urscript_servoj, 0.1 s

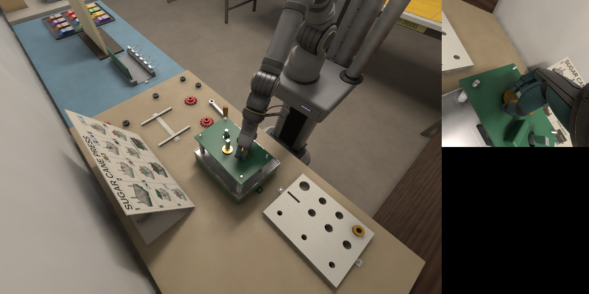R joints 6 22 16 117 -10 5 1, 513 93 171, 0 0 -100, 97 26 0, 29, tips 13 14 105, 18 56 105, 4 56 105. Torso joints 576. Base. Camera 804 285 718, -38 -40 -83, -71 70 -1
servoj([0.1044, 0.3860, 0.2771, 2.0404, -0.1680, 0.0907, 0.0186])
rq_move(164)
set_thumb([0.013, 0.014, 0.105])
set_index([0.018, 0.056, 0.105])
set_middle([0.004, 0.056, 0.105])
set_torso([0.576])
set_base([0.000, 0.000, 0.0000])

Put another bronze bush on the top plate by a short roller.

servoj([0.1098, 0.3785, 0.2829, 2.0414, -0.1663, 0.0999, 0.0168])
rq_move(153)
set_thumb([0.012, 0.013, 0.105])
set_index([0.018, 0.059, 0.105])
set_middle([0.004, 0.059, 0.105])
